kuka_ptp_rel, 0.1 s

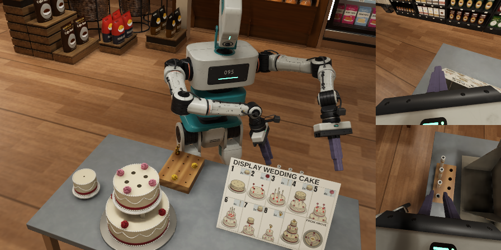R joints 92 12 -97 94 79 -61 32, 483 95 955, 25 34 -91, 81 -59 0, 30. L joints 109 28 -106 63 84 -53 39, 761 204 1132, 70 -6 -71, -6 -100 3, 0. Torso joints 392. Base. Camera 1504 -615 1979, -77 24 -59, 27 96 4

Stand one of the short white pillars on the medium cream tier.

R: PTP_REL {A1 -0.18, A2 0.06, A3 -0.12, A4 0.10, A5 -0.24, A6 0.14, A7 0.11}
